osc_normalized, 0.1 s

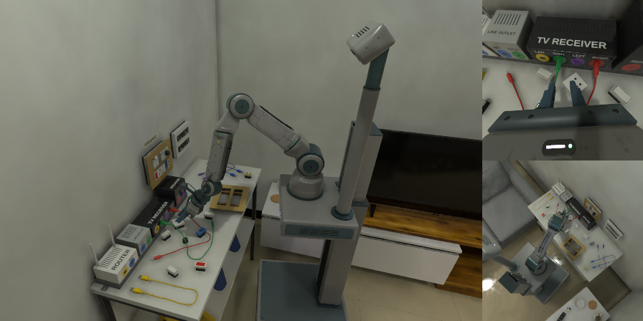R 610 145 82, 66 3 -75, 4 -100 0, 29. Camera 262 1116 961, 7 -86 -51, -100 -9 1

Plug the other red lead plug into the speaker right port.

[0.042, 0.133, -0.003, -0.002, 0.000, 0.098, 0.48]
